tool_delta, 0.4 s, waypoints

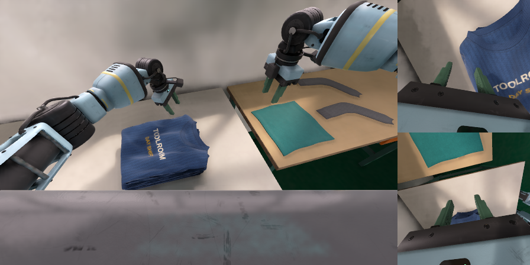R 255 347 443, 0 100 0, 27 0 -96, 49. L -112 483 526, 28 95 11, -36 21 -91, 53. Base. Head 0 52. Camera 1431, 0 79 62, 100 0 0

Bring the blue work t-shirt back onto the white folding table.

R515489500500500517500 L507497519499504458500 B500500500
